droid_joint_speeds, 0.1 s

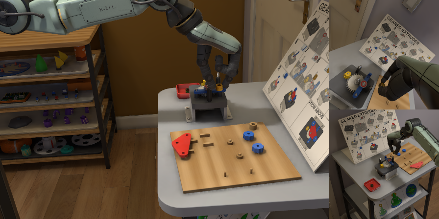R joints 23 -3 103 6 -63 -10, 536 -152 124, 0 -1 -100, 97 -24 0, 5, tips 19 38 149, 21 71 150, 8 53 78, -13 51 70. Torso joints 825. Camera 193 -927 483, 22 86 -45, 96 -28 -7

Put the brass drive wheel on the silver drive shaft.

[-0.54, -0.13, 0.39, -0.43, -0.26, 0.73, 1.00, 0.003, 0.014, -0.004, 0.001, -0.009, -0.001, 0.000, 0.000, 0.000, 0.000, 0.000, 0.000, 0.000]
